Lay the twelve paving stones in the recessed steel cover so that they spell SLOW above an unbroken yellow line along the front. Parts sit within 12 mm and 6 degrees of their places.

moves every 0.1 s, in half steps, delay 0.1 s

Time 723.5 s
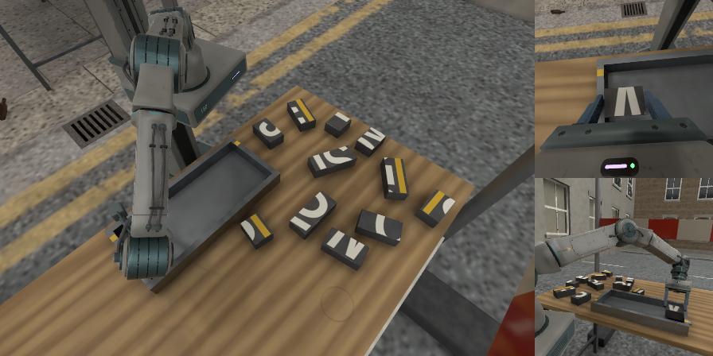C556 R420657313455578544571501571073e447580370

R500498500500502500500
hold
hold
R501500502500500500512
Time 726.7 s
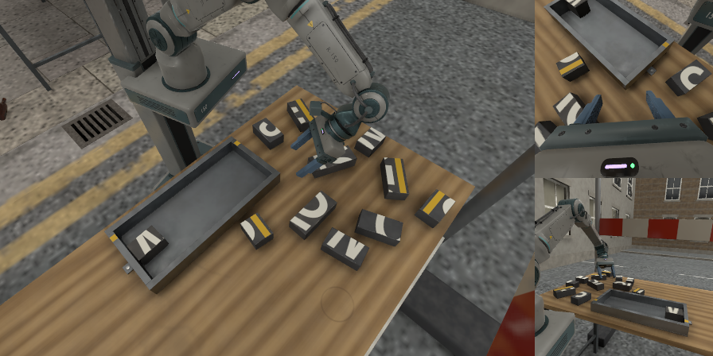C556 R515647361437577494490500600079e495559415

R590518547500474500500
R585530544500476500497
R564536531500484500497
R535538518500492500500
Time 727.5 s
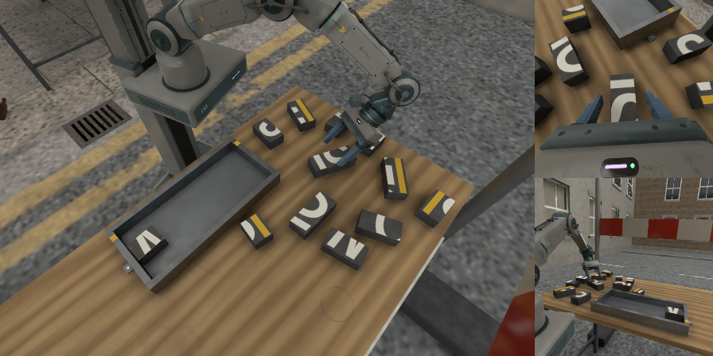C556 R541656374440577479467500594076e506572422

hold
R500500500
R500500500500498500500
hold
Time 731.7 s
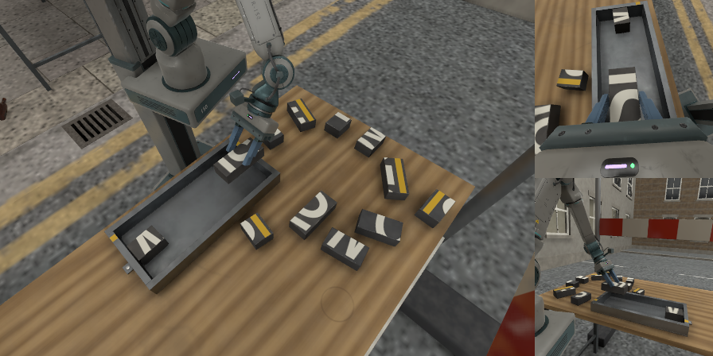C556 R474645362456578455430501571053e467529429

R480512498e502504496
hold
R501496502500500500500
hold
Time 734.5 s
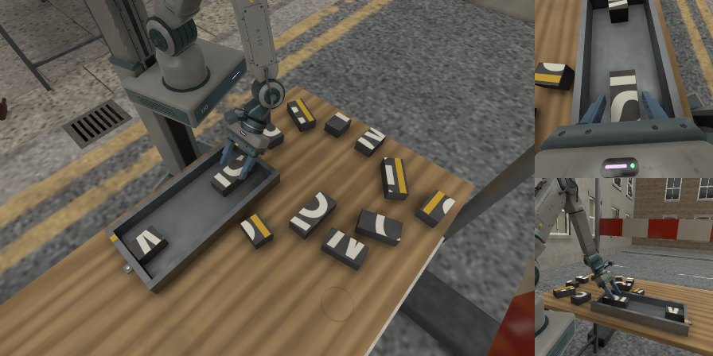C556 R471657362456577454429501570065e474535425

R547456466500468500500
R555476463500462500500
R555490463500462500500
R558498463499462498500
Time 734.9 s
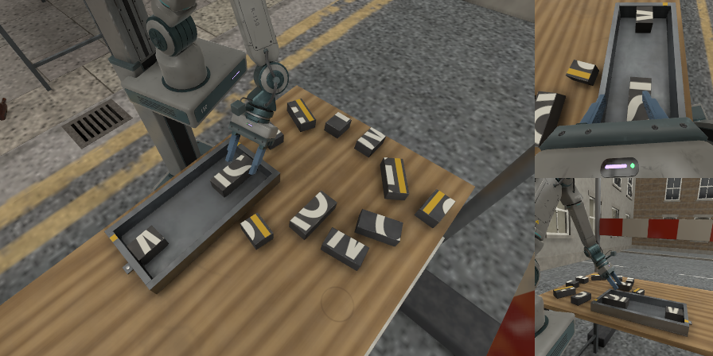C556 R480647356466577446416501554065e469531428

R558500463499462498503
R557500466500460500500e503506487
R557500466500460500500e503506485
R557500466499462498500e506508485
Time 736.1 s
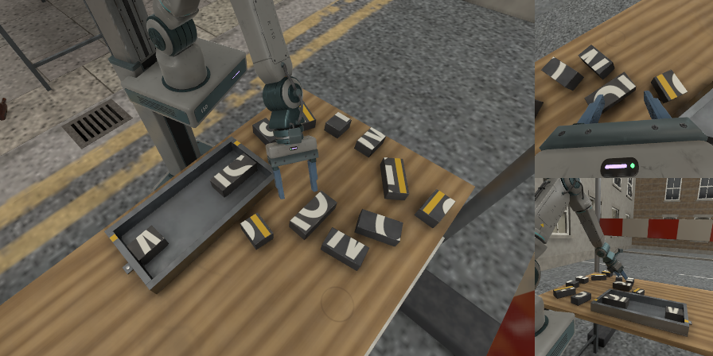C556 R516647335518576437403501474071e473537420

R564498471500462500500
R567498471500462500500
R569498474499460498503
R569498474499460498500
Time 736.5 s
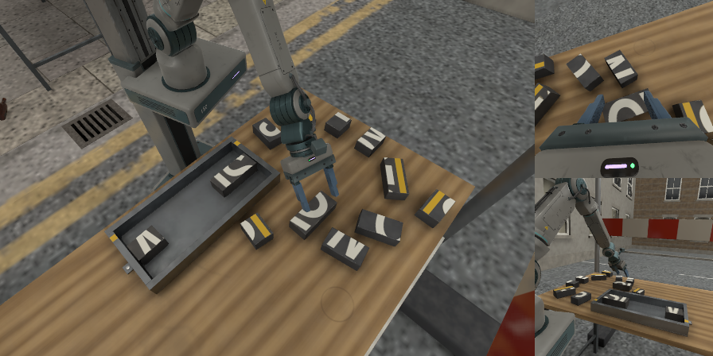C556 R530647329534576444414500449071e474541413

R568496473500462497500
R576498479499462498500e512538464
R574498480499462498500
R574498480499462498500
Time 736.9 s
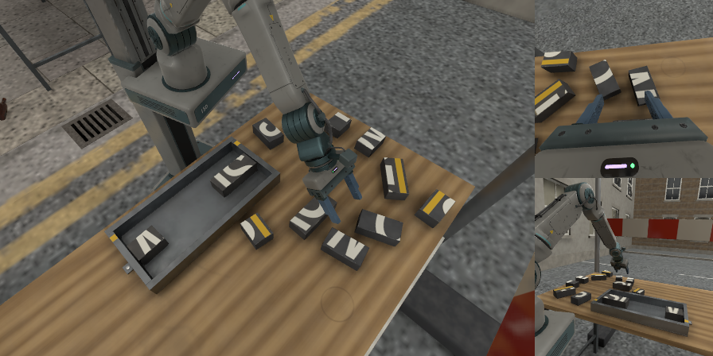C556 R545647324548576456432500427074e475548405

R581508485499462498503
R587524493500464497500
R570538497500472497500
R541544500499484498500
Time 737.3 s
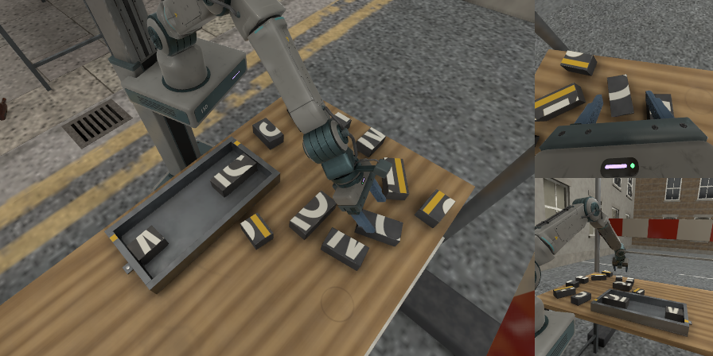C556 R559648321557575468451500413077e481559399

R516536500499494498500
hold
R500502500
hold
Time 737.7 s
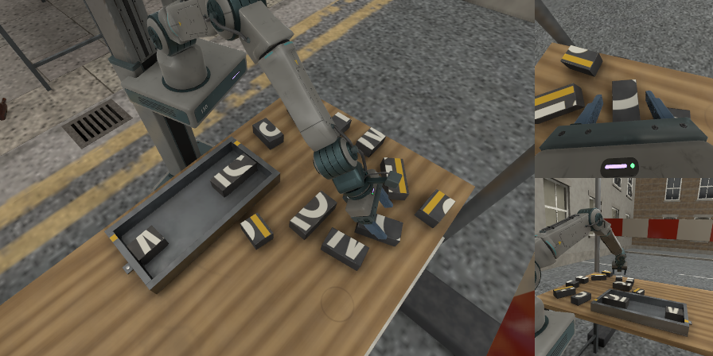C556 R567656321561575474461500408077e484567395

R500500500
hold
hold
hold
R499520498
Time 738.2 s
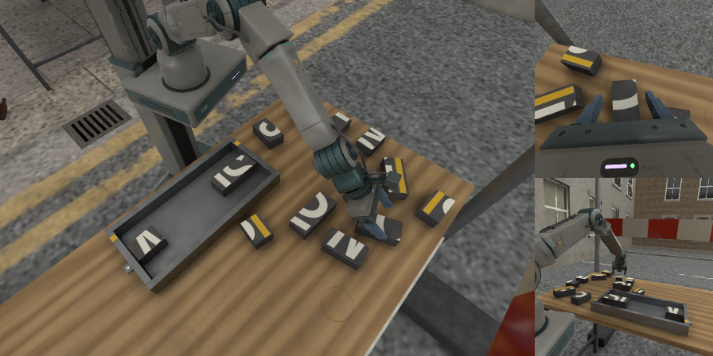C556 R566656321561575474461500408077e483567395

R497538497498502501500e495518484
R499536498e495516484
R500514500e496506493
Re499502498
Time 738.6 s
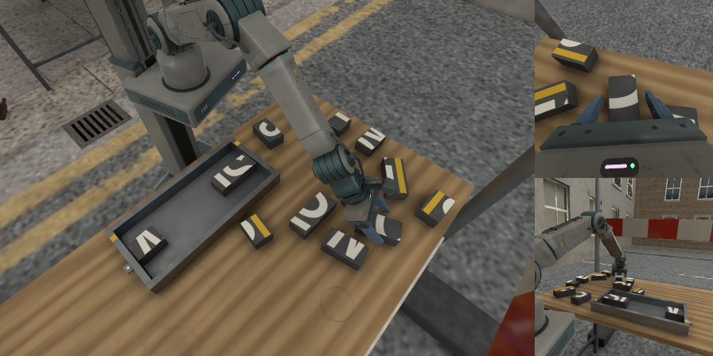C556 R566662320561575473460499408077e483570392

hold
hold
R500500500499500498464
hold
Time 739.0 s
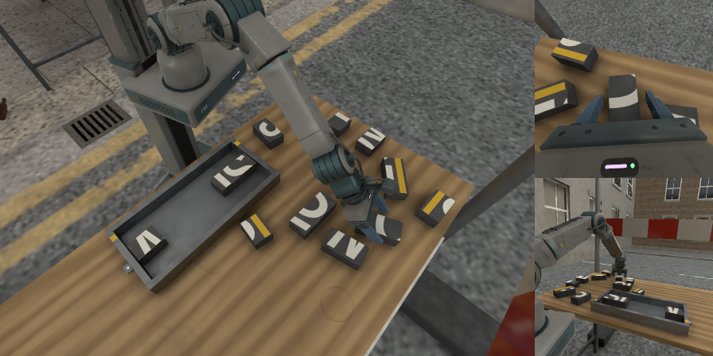C556 R566662321561575473460499408077e483570392

R500502500500500500500
hold
hold
hold
R500470500
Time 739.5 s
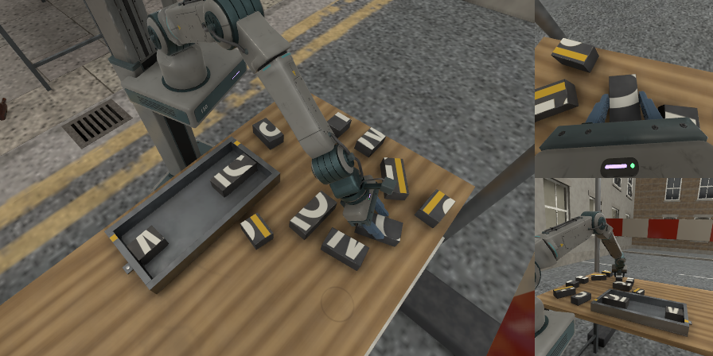C556 R566662321561574473460499408053e482570392

R496438498
R484404493499504498500
R461398488499510498500
R430424480500520500500
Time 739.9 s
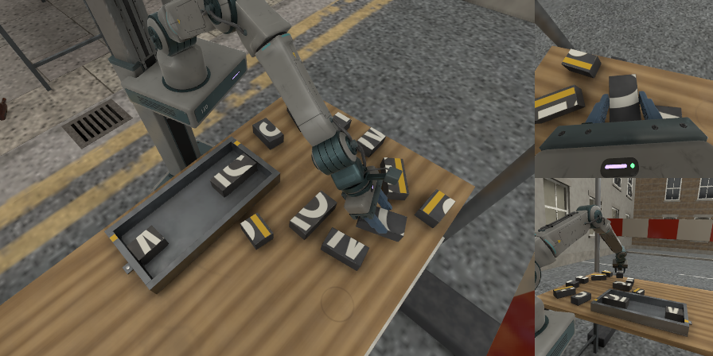C556 R564650320560575472458499409053e482564396

R401460477500528500500
R390486482499536498500e446444510
R389494487499538498500e448450509
R397496497500540500500e457456514
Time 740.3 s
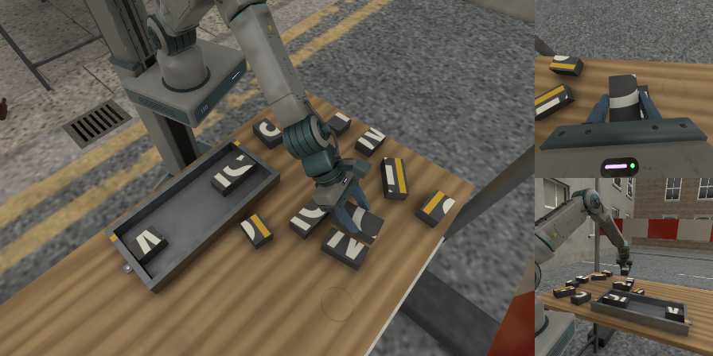C556 R547643316554575461443499418053e474551401

R403498502500540500500e464462519
R410496507500538500500e470466520
R410498509500538500500
R414496511500540500500
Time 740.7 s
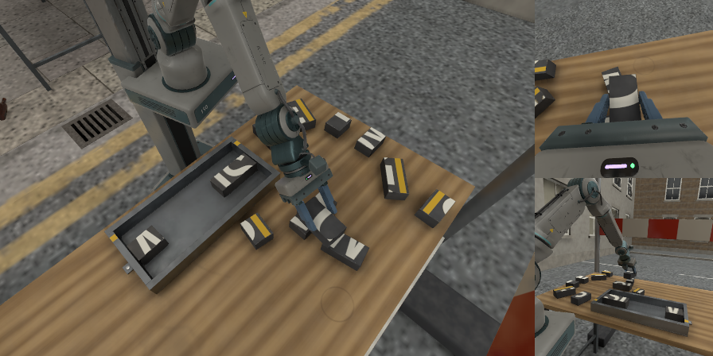C556 R524643316540574446420499440053e466543404

R416498514500540500500
R422496515500540500500
R421496518500540500500
R424496518500538500500
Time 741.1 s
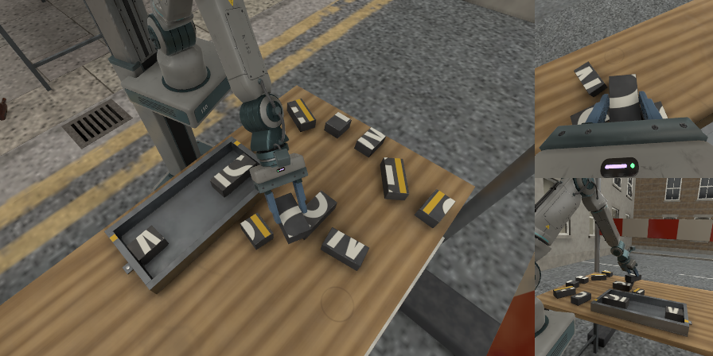C556 R507643319523574437406500465053e462537409

R424496521500538500500
R427496521500540500500
R428496523498540501500
R429498524498540501500
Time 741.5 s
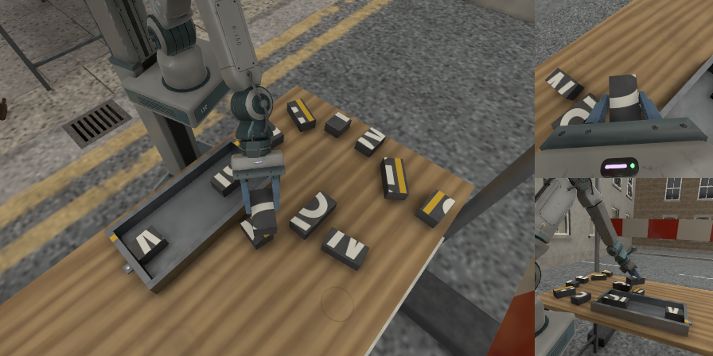C556 R491642323504575434400500493053e461534414

R429498524498540501500
R432496524499538498500
R433496526499538498500
R432498527500540500500
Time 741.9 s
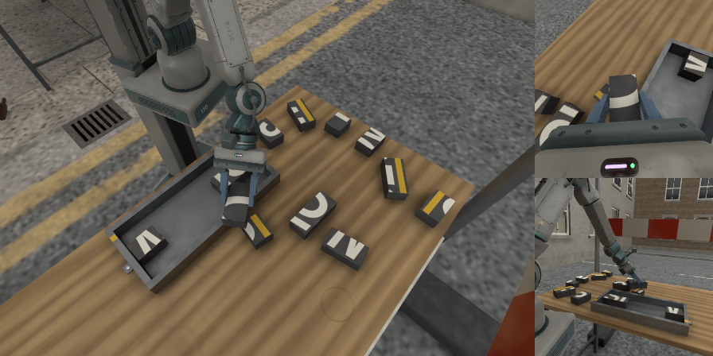C556 R477642328486574435402500521053e460532417

R432500527498540501500
R435502528498538501500
R436502529500538500500
R436506529500540500500
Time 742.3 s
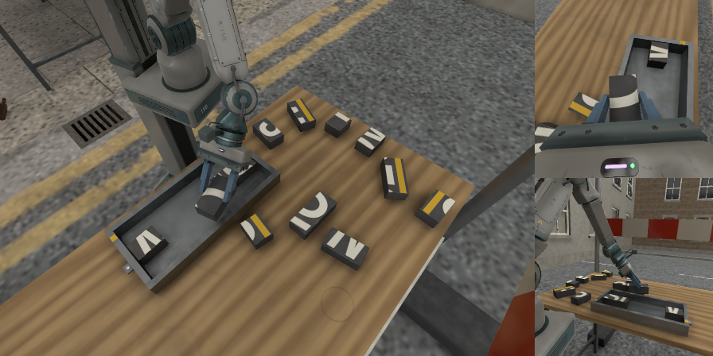C556 R463643334468574441412500548053e459531418

R437512531500538500500
R452518524498530501500
R469518515498520501500
R486512509500510500500
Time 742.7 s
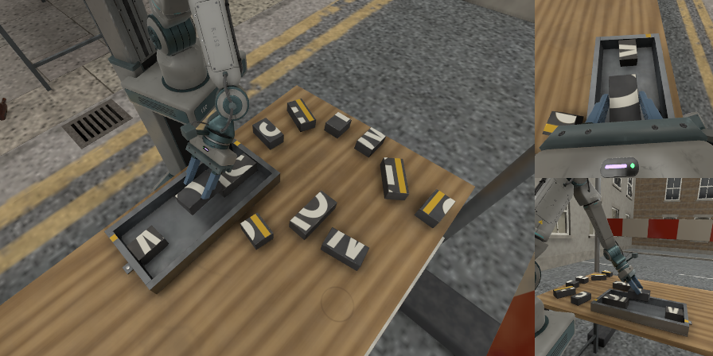C556 R451647339455574450426500568053e459531417

hold
R498496501
hold
hold
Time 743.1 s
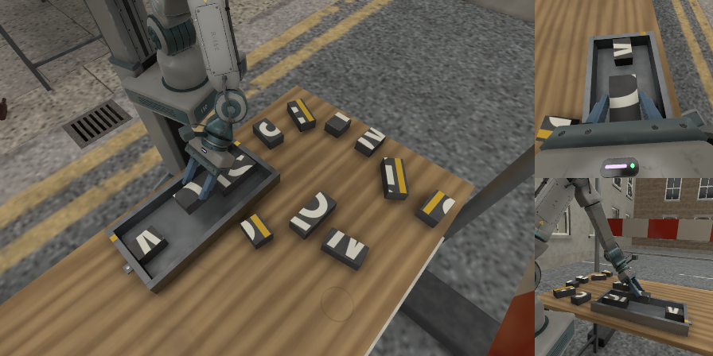C556 R450648340454574452428500570053e460532416

R501498502498500501500
hold
hold
R498510501
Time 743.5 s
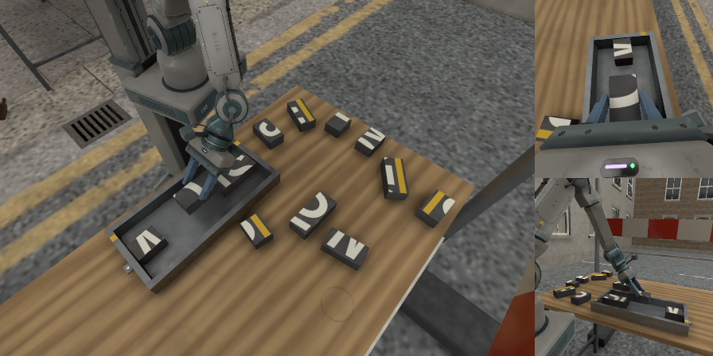C556 R450648340453574452428500569053e460532416

R497528503498502501500
R500548503
R501554504500500503500
R502542506
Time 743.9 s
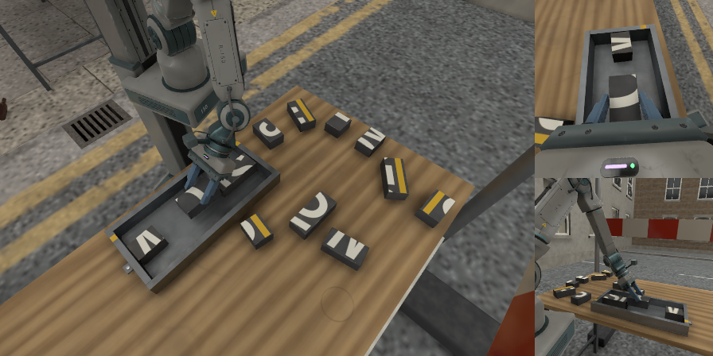C556 R450656340452574452429500570053e464536413

R502524506
R501508504
hold
R500498500
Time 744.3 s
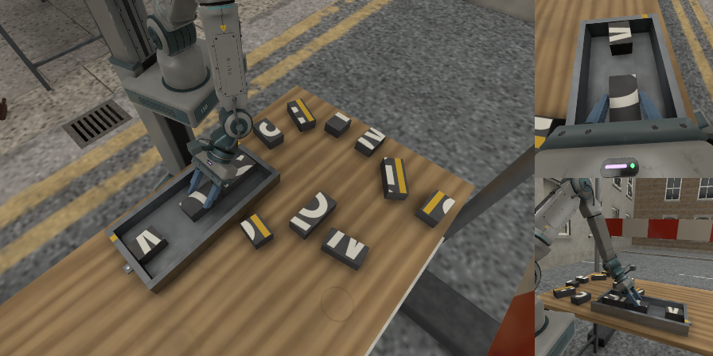C556 R450661341453574452428500570053e469540410

hold
hold
R500500500500500500512
hold
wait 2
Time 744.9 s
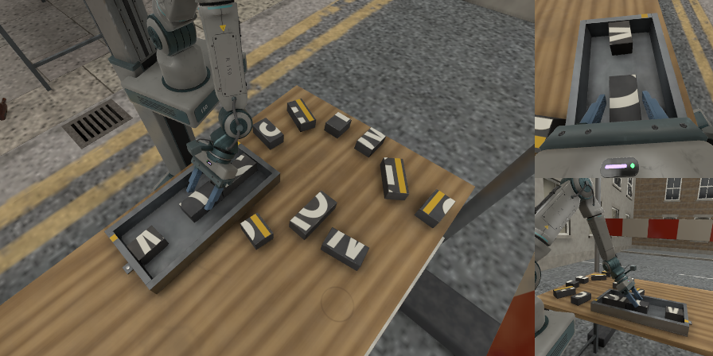C556 R450661341453574452428500570065e468540410

R501486502
R501456502
R519436508500494500500
R551434521500482500500
R583452533500470500503e482466551
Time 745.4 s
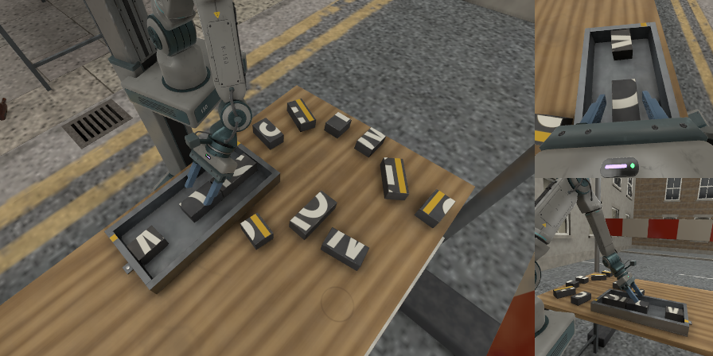C556 R451653341453574451427500569065e465535414

R601476539500464500500
R605494540502462499503
R608500541502460499500
R609500542502460499504
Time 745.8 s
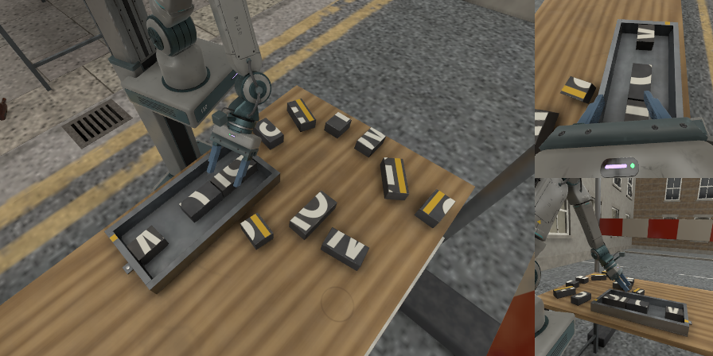C556 R471647349466574442413500550071e464530423

R608502544500460500500
R609502542500460500503
R608500544502462499500
R609500542502462499503
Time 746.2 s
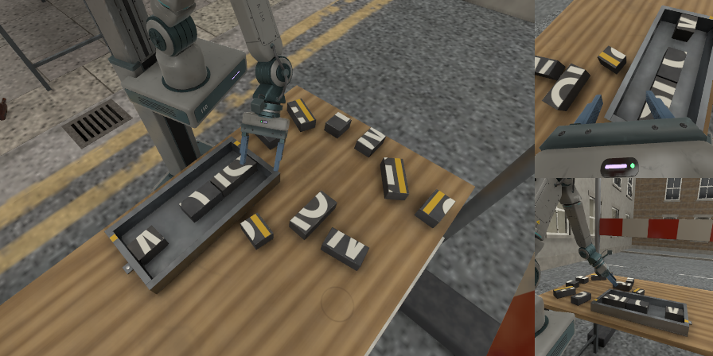C556 R494647358484574435403500523078e468530429

R609500542502460499500
R611500544502460499503
R608500544502460499500
R609500545502460499504
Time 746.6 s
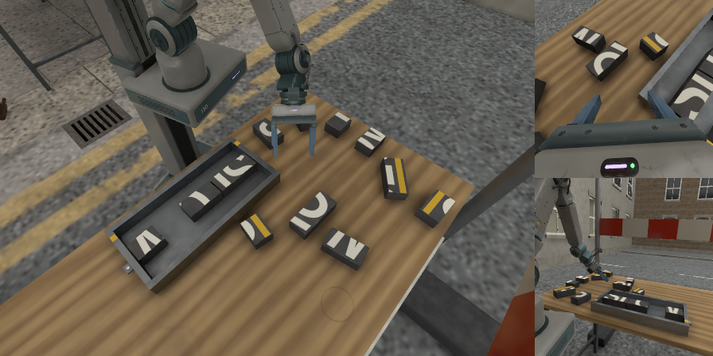C556 R514647365501575434400500498084e472531432

R609500545502460499500
R609500545503460500503
R608500544501462502500e523516494
R609502545500460500503
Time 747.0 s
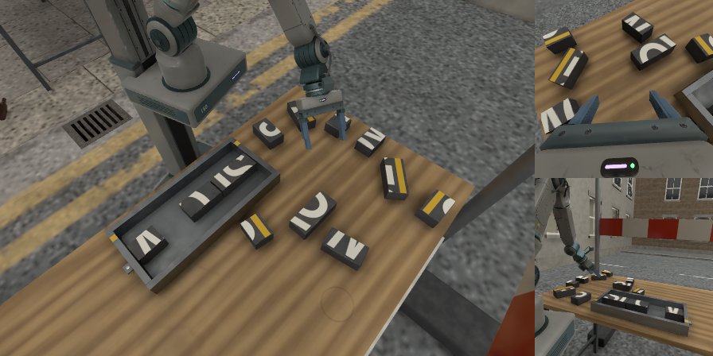C556 R539647376522576438406500467091e477533434

R609504545502460499500
R609512545502460499504
R607524542502462499500
R586534536502468499503
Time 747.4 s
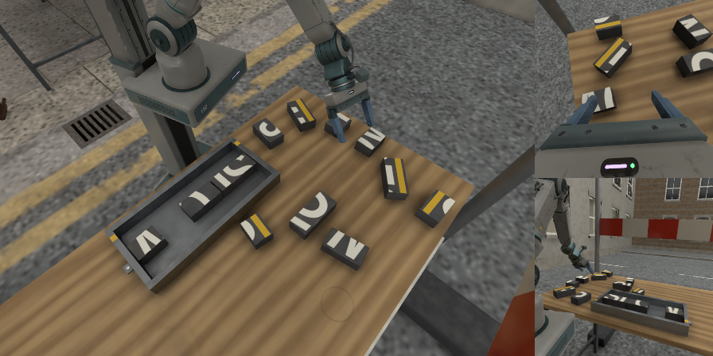C556 R562648385538576447419500442098e483538432

R555540523502480499500
R524532511500490500500
R507518502
hold
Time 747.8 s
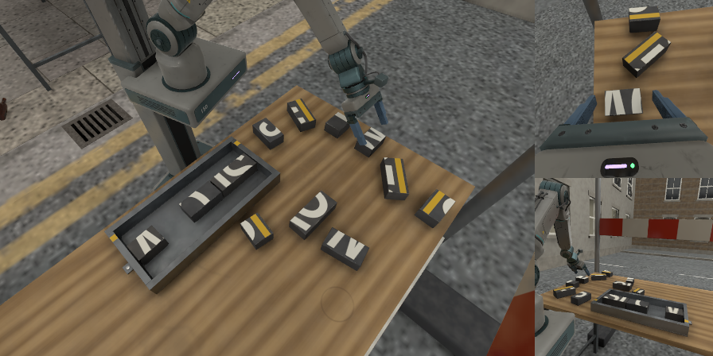C556 R575655390545576454429500430101e491546431

R499498498
hold
hold
R503514500499500498500
R504526499499502498500
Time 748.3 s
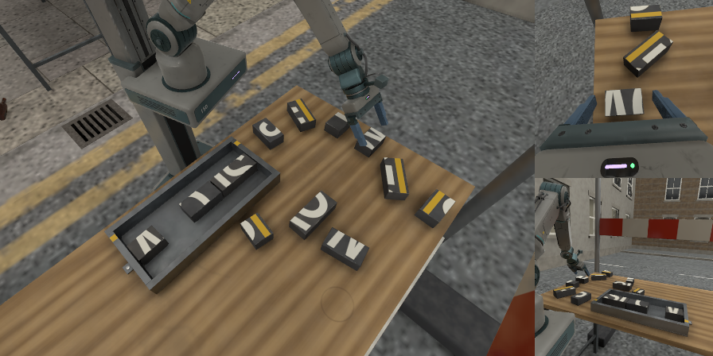C556 R575656390546576454429500429101e491546430

R504526499
R502512499
hold
hold
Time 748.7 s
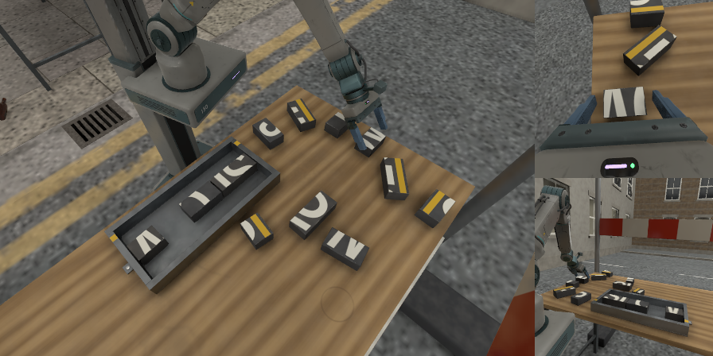C556 R576660390546576453429500430101e494549430

R500500500500500500464
hold
R500500500
hold
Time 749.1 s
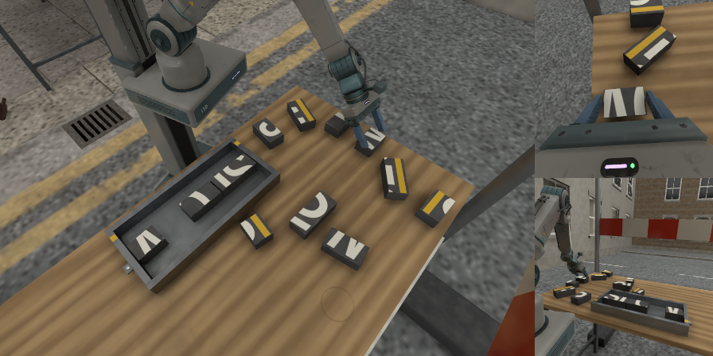C556 R576660390546576454429500430079e494549430

hold
hold
R500472500
R496440498500502500500
R484408493499510498500
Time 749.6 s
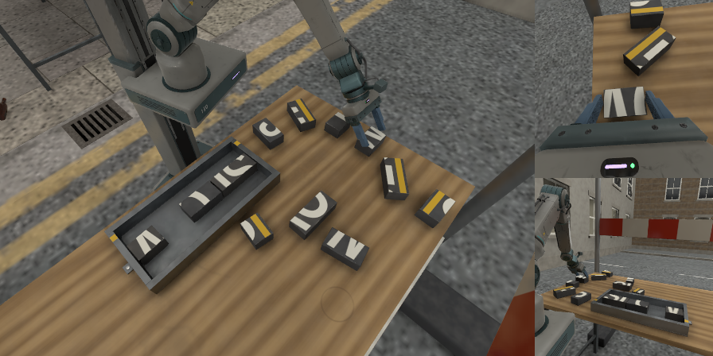C556 R576659390545576454429500430077e493548430

R467402485499518498500
R453426477499528498500
R442458470500536500500
R438484471500540500500
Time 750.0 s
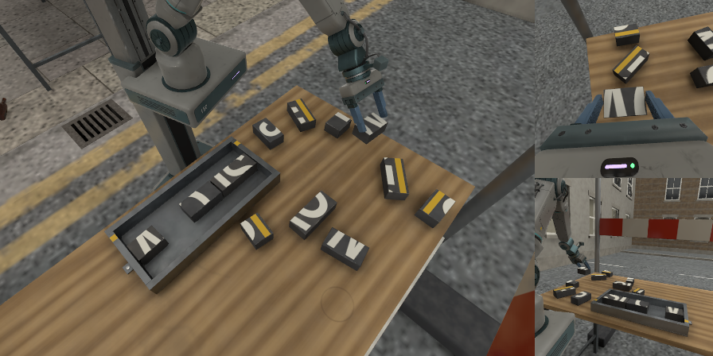C556 R568641387538576447419500442077e484538433

R438492471500540500500
R436498469500540500500
R436498469500540500500
R436498469500540500500
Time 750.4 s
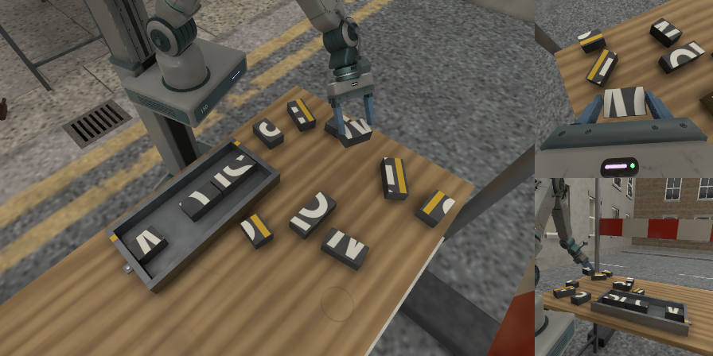C556 R555640380522576439406500467077e481536434

R436496472498538501500
R436498472498538501500
R436498472500540500500
R436498469500540500500
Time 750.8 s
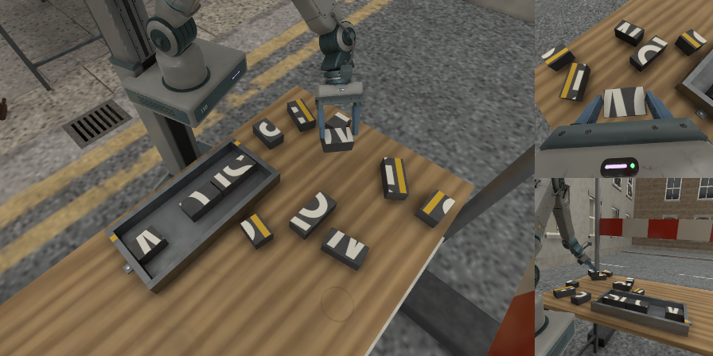C556 R542640375504576435400500495077e480535434

R436496469500538500500
R436498472500538500500e495502484
R436498472500540500500e495502481
R438498471498540501500e496504483
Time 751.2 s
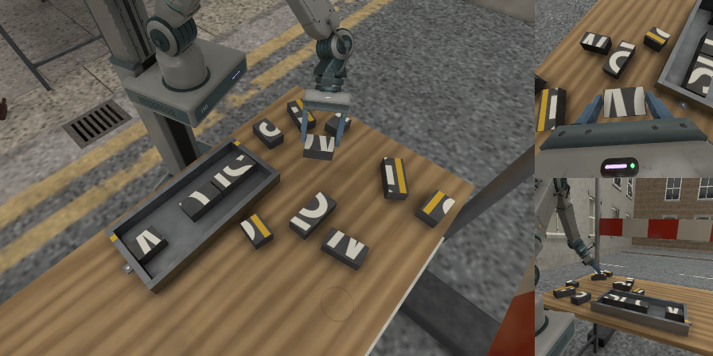C556 R529640368485576437403500523077e479535432

R439496473498538501500
R437496474500538500500
R437496474500540500500
R436498472500540500500
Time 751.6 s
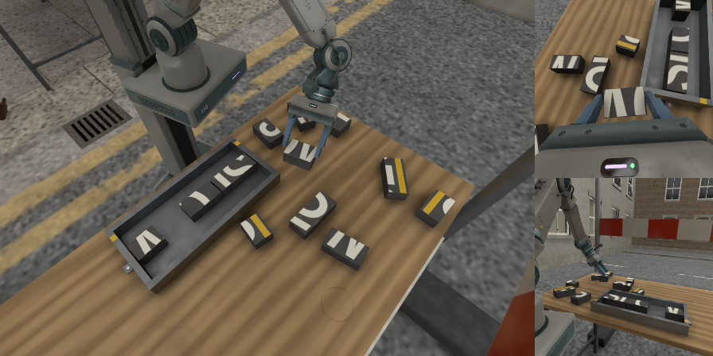C556 R515640363468576444413500549077e478536428

R439498473500538500500
R439496473500538500500
R437496474498538501500
R437498474498540501500
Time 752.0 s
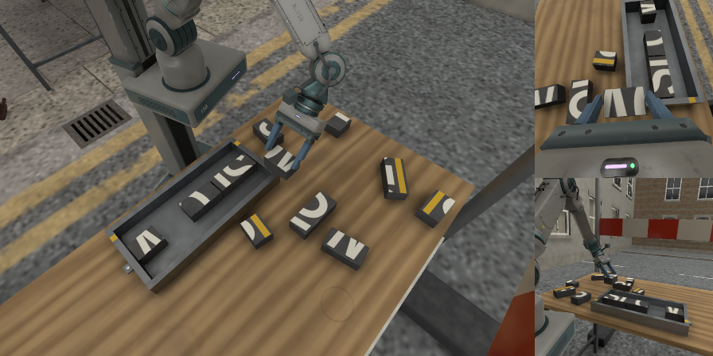C556 R502640357454576455430500572077e477537424

R440498474500540500500
R439498473500538500500
R439498473500538500500
R439498475498538501500
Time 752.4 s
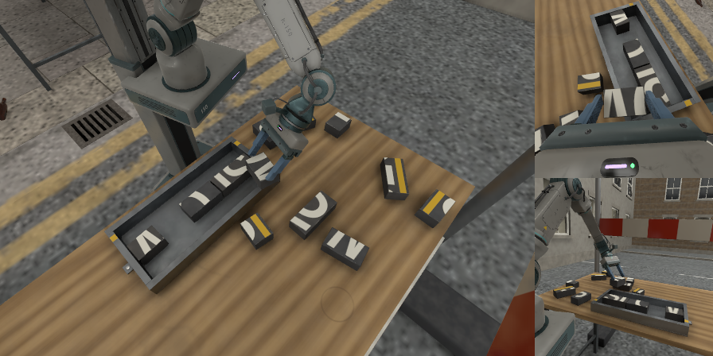C556 R489640351443576470453500588077e476539419

R440496474498538501500e485512463
R439496473500540500500e481512461
R439498473500540500500
R439498473500538500500
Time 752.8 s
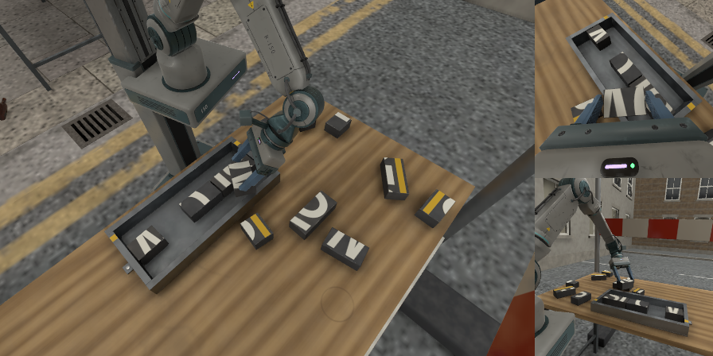C556 R477640346437577487480500598077e473542411

R441498476500538500500
R440496474500538500500
R439498473498538501500
R439498473498540501500
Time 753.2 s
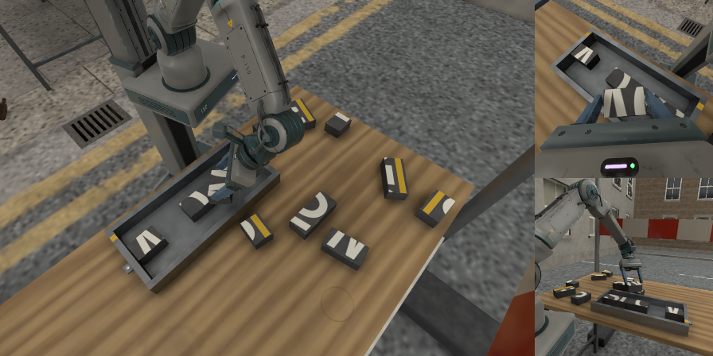C556 R464640340436577505508500600077e470545404

R440498474500540500500
R442496473500538500500
R442496473500538500500
R440500474498538501500
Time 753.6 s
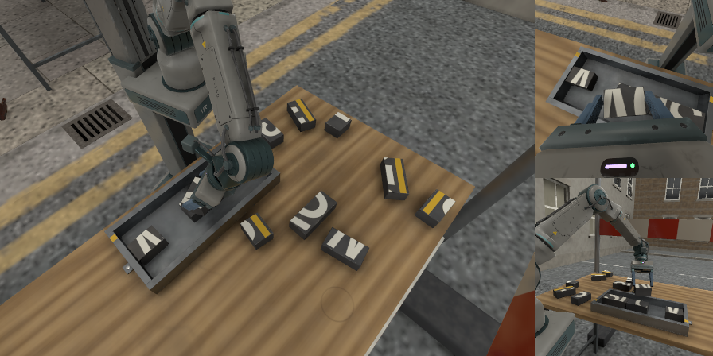C556 R451640335440577523536500593077e466550396

R439502473498538501500
R442506473500538500500e461536452
R444512473500536500500e458538452
R455520480500528500500
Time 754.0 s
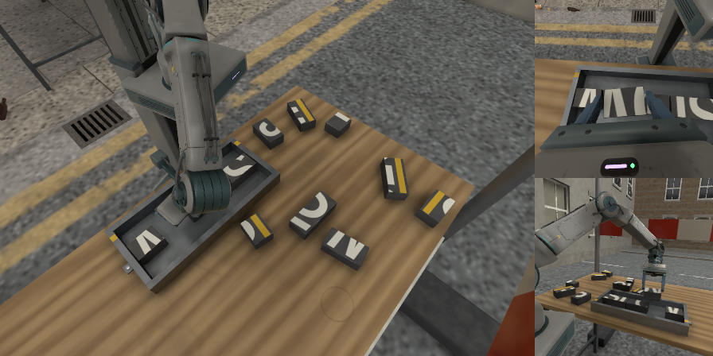C556 R440641330447577536557501582077e459557386

R470524488500520500500
R488516495
hold
hold
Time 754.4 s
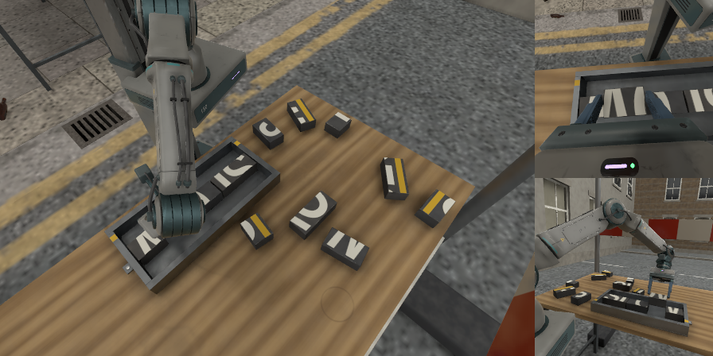C556 R433646327454577544569500572077e454563380

R501496502
hold
hold
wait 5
R498510501500504503500
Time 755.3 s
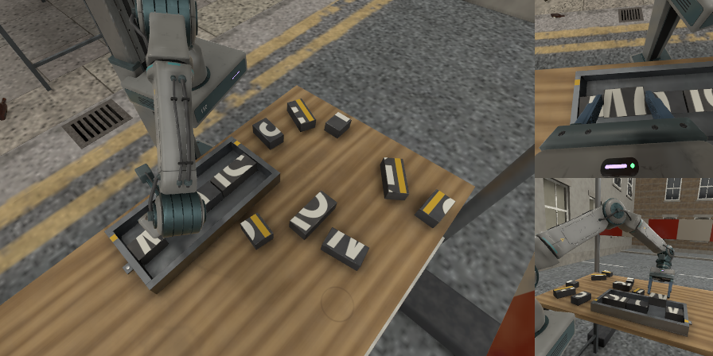C556 R434646327454577544569501572077e454563380

R500524503
R500544503500502503500
R501554502
R498546501
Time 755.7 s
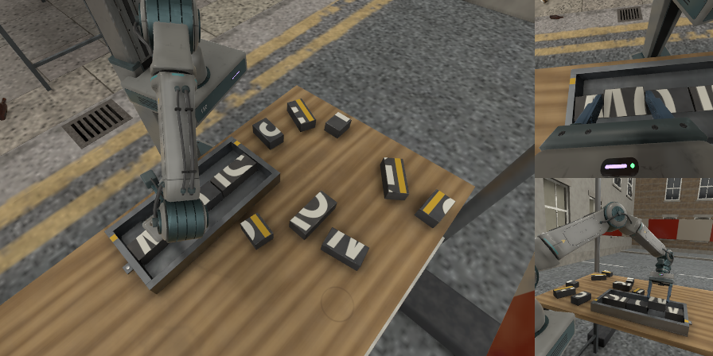C556 R433653327453576545571502571077e455565379

R500526500
R500508500
hold
hold
